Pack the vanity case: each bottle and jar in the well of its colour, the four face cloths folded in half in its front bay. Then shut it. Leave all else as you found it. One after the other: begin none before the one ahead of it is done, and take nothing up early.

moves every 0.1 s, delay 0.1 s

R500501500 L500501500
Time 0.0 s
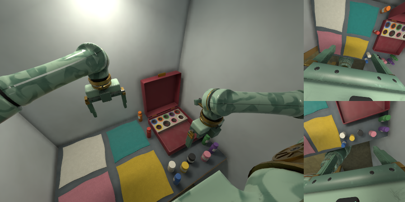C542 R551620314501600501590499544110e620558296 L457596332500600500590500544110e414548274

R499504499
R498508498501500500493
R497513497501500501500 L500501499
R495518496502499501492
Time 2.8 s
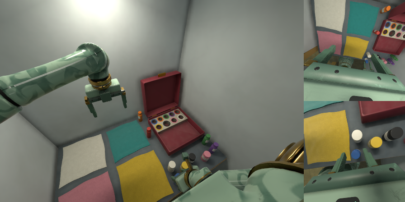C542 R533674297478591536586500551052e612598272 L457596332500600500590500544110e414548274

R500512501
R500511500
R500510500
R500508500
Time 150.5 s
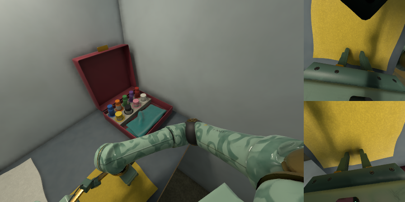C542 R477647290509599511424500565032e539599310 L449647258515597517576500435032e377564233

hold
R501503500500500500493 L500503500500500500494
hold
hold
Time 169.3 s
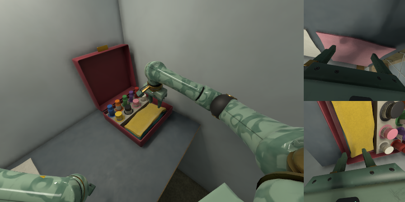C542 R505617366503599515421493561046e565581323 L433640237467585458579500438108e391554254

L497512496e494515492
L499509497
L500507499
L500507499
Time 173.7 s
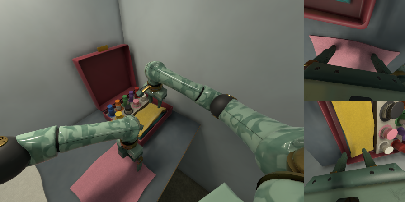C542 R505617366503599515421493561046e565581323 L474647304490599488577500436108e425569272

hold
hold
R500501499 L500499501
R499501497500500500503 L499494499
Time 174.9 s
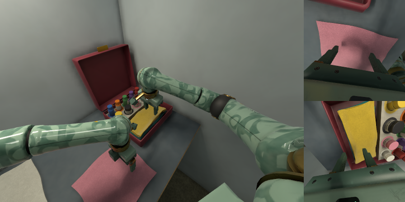C542 R498618351504599515421494561049e563582323 L469639297496600497577501437094e410563267

R483506466499499499500e489500501 L488497481504499496500
R483505466499499499500e487499502 L489497481504499496493
R484505466498500499500e486498502 L488498481505499496500
R484506466498500499500e485498502 L488498481505499496493
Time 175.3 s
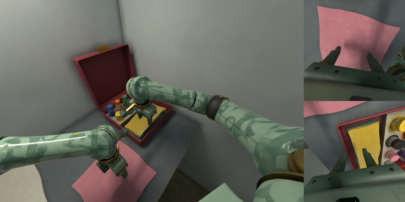C542 R491620336505599514420496560049e558582323 L464637289502600504578501438080e399563260

R484505466499500499500e483498501 L488497481505499496500
R484505467499500499500 L488497482505499496493
R484505467 L489497484505499496500
R484506468499499499500 L490498486504499496493
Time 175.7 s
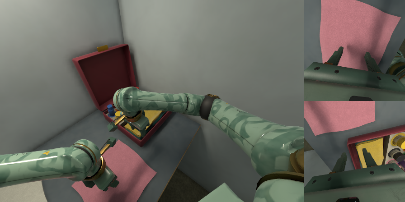C542 R484622322507599513420498560049e550581323 L459635281508599512579501439066e389564250

R486506473499499499500 L492499487504499496500
R489507477499500499500 L492501488505499496493
R491510481 L492502488
R493512483499500500500 L492503489
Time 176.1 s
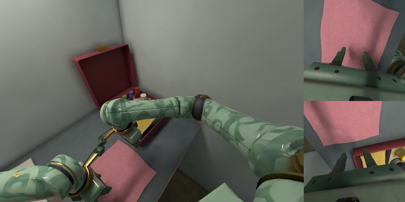C542 R478625312508599512420500560049e543582322 L455635276513597518580500440052e382565241

R494515486e493513492 L493505490
R496518489e495516490 L493507491
R496520490 L494509491
R497520491 L494510491500500500497
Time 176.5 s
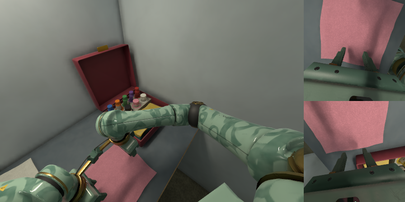C542 R476633307508599511420500560049e541588318 L452637272513597518580500440052e380567236

R497520492 L494510492
R497519492 L495509494
R498515494 L496507496
R499510496 L497505497
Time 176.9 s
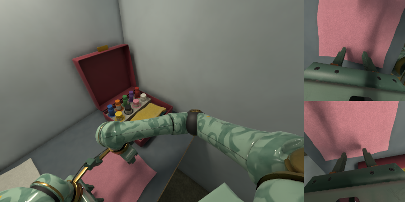C542 R475640304509599511420500560049e540594314 L450641269513597518580500440049e378569232

R499506497
R499503499 L500502499
hold
R500501499
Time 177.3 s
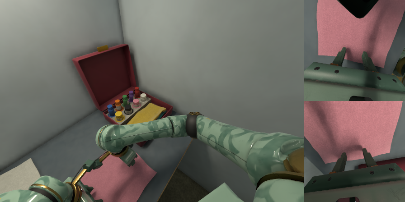C542 R475642303508599511420500560049e540595313 L449641269513597518580500440049e378569231

hold
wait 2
R500505500 L500505499
R500509500 L501509499
R500510500 L502510499
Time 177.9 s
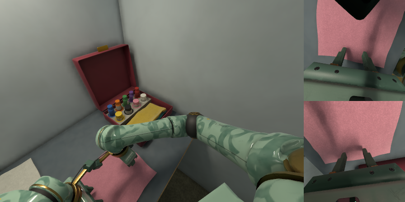C542 R474643303508599511420500560049e540596313 L449643269513597518580500440049e379570231

R500509500 L502509499
R500508500e501507495 L501508499
R501507500 L500507499
R501507499 L500507500
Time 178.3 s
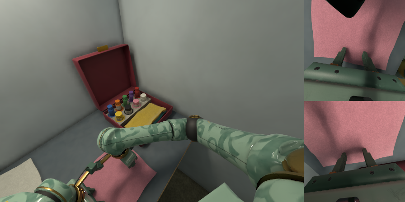C542 R475646303508599511420500560049e541599311 L450646268513597518580500440049e379573231

R500506500 L500506500
L500504500
R500504500
hold
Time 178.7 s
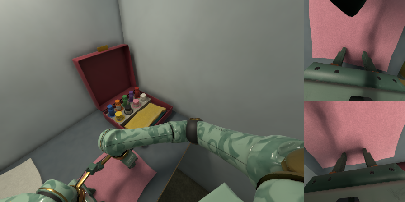C542 R474647303508599511420500560049e540599310 L450647268513597518580500440049e379573231

hold
R500504500500500500495 L500504500500500500495
hold
hold
hold
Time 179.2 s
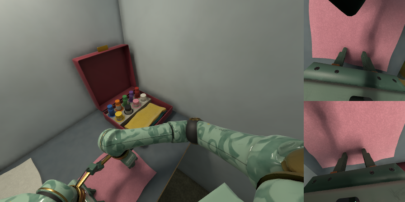C542 R474647303508599511420500560045e540599310 L450647268513597518580500440045e379573231

R500504500500500500493 L500504500500500500493
hold
hold
hold
R500504500500500500493 L500504500500500500493
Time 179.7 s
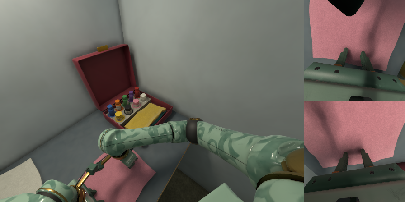C542 R474647303508599511420500560039e540599310 L450647268513597518580500440039e379573231

hold
hold
hold
R500504500500500500493 L499504500500500500493
hold
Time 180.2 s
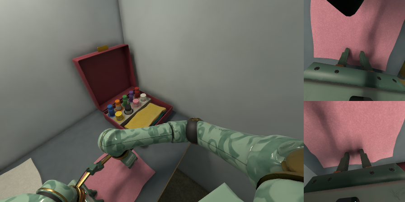C542 R474647303508599511420500560026e540599310 L450647268513597518580500440026e379573231

hold
hold
R501504500500501500494 L499504500500500500493
hold
hold
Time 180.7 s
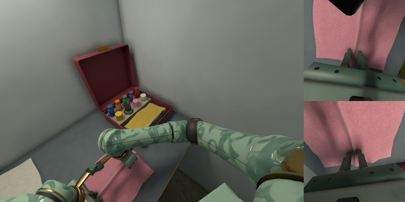C542 R474647303508599511420500560021e540599310 L450647268514597519580500440020e379573231

hold
R500504500500500500493 L500504500499499500494
hold
L500504500500500500500
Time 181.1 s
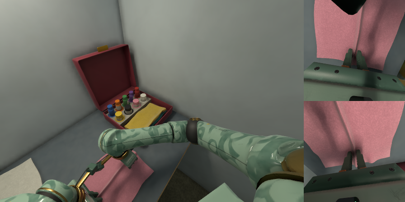C542 R474647303508599511420500560014e541599310 L450647268513597518580500440015e379573231

hold
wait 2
R501504500500500499494 L500504500500500500494
hold
R500504500500500500500 L500504500500500500496
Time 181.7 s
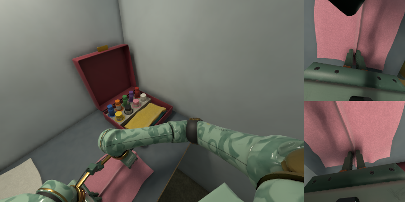C542 R474647303508599511420500560008e540599310 L450647268513597519580500440009e379573231

R500504500500500500497
L500504500499500500497
hold
hold
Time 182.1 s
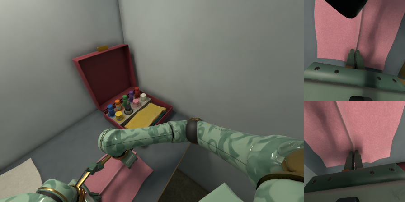C542 R474647303508599511420500560005e540599310 L450647269513597518580500440004e379573231

R501504500500500500497
hold
hold
R500500501 L499499501
R499495503 L499494502
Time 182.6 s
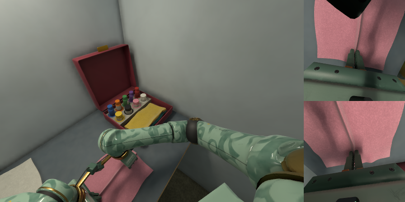C542 R474647303508599511420500560004e540599311 L450647269513597518580500440004e379573231

R498489505 L498489504
R498484505 L497484505
R498482505 L496482505
R498482506 L496482505
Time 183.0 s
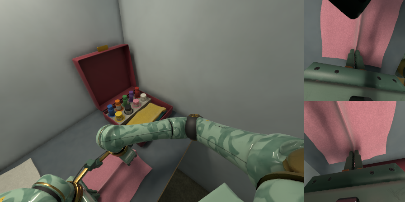C542 R474641305508599511420500560004e539594314 L449641270513597518580500440004e378568232

R498482506 L496483505
R498482506 L497483506
R498482506 L497482506
R498483506e495486507 L496482505
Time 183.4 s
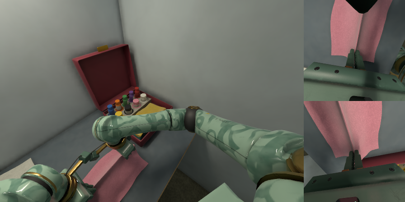C542 R472633307508599511420500560004e537587318 L447633273514597518580500440004e377562232

R497483506e495487506 L496483505
R497482506 L496483505
R498482507 L496483506
R498483508 L497482507
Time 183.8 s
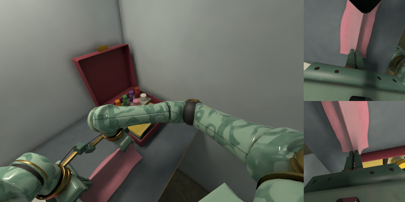C542 R471624310508599511420500560004e536581321 L445624275514597518580500440004e376556232

R497481509 L496481508
R496479510501500500500 L495479509501500501500
R496477512501500501500 L495477511
R496477513501500501500e497483505 L495477512501500502500
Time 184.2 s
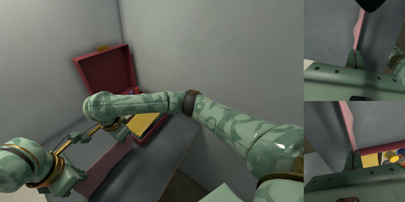C542 R469615313507599511420499560004e534573323 L443615279513597519580501440004e376550232

R496477514502500501500 L495477512
R495477514 L495477512501500502500
R496478515501500501500 L496478514
R498480517501500501500 L497480516
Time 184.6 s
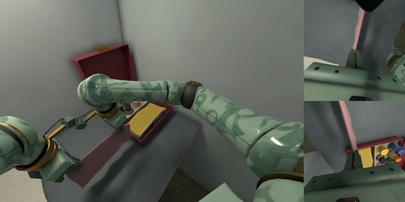C542 R467604319506599513420497560004e533566325 L441605285511597520580503440004e377543234

R502483521502501501500 L500483519501500501500
R504487524e508485505 L504486522501500502500
R507492527502500502500 L507492526501500502500
R510496529503500502500 L509497528502500503500
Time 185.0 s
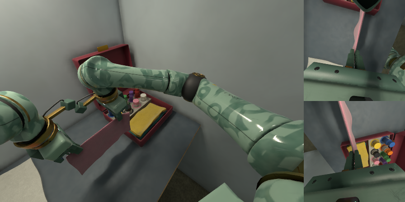C542 R468597328504599514420495560004e536561327 L442597294510597521580505440004e381538240

R512500530503500502500 L511499528503500503500
R512501530503500502500 L512500529
R512501529 L512501529502500501500
R512501530502501501500 L512501528502500502500
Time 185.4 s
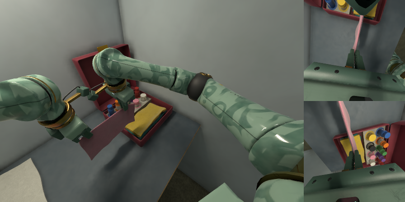C542 R472596341501599517421491560004e541563328 L446597307507597523580509440004e388538250

R512501530503501502500 L512501528502500502500
R513501529 L512502529502501502500
R513501529503500501500 L512502529503501502500
R512501529503500501500 L512501528503500502500
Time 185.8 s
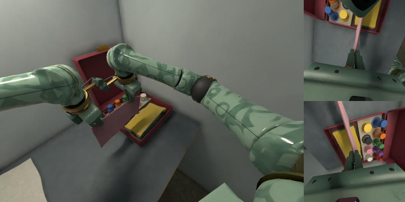C542 R478597354500598519421488560004e545566328 L451597320505597525579512440004e397539259

R512501529503500502500e503507499 L512501528
R512501529e502507498 L512501528502500502500
R512500529503500501500 L512501529502500502500
R512500529503500501500 L512502529502500502500
